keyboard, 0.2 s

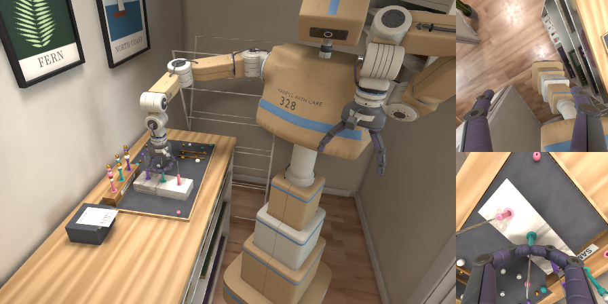R -243 707 922, 0 100 0, -85 0 -52, 0, tips 0 -10 129, 0 4 130. L 315 380 577, 0 100 0, -77 0 64, 126, tips 0 75 146, 0 -74 147. Base. Camera 806, 2 54 84, 100 -4 0

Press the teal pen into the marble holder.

R> thumb 0 1 -1 index 0 -1 0
